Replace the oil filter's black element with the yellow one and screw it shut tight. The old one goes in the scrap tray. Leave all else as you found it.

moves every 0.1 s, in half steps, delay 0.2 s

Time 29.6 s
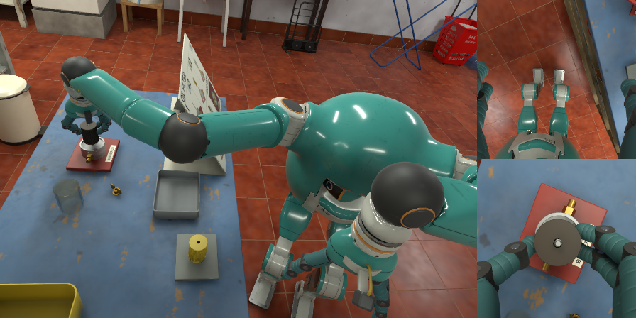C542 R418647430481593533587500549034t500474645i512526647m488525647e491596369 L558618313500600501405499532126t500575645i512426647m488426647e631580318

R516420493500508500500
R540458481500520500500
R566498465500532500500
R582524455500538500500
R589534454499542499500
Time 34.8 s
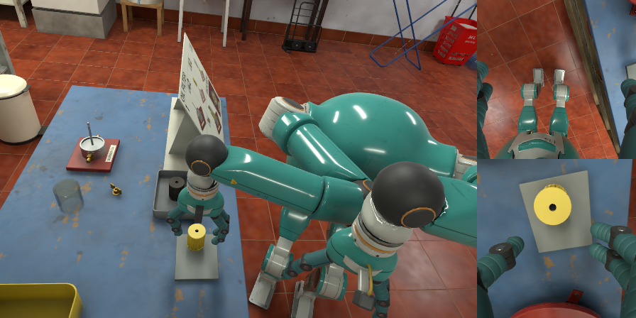C542 R502652355500600501600500498066t500458646i512541647m488541647e575605347 L558618313500600501405499532126t500575645i512426647m488426647e631580318

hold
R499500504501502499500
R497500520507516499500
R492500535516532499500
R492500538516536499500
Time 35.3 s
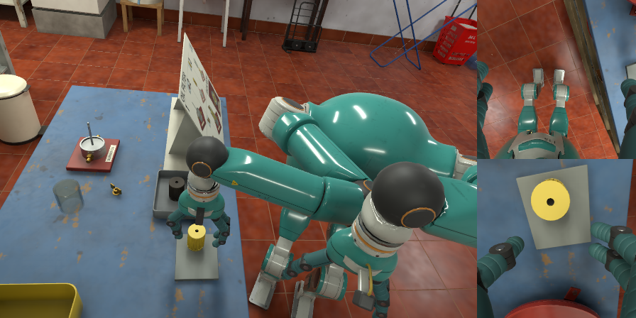C542 R503652354500600500600500499066t500458646i512541647m488541647e576606347 L558618313500600501405499532126t500575645i512426647m488426647e631580318

R494500534514530497500
R497500520509516497500
R498500507503506500500
hold
hold
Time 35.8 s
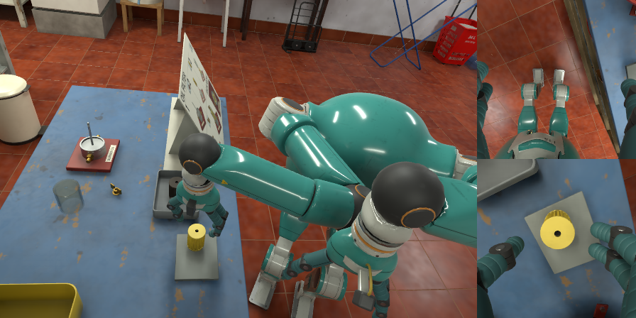C542 R501652362503599511597500474066t500458646i512541647m488541647e572607346 L558618313500600501405499532126t500575645i512426647m488426647e631580318

R500524497t500504500i500496500m500496500
R501546496t500505500i500495500m500495500e506522500
R501550499t500505500m500495500
R500540500t500505500i500495500m500495500
R500524500t500505500i500495500m500495500
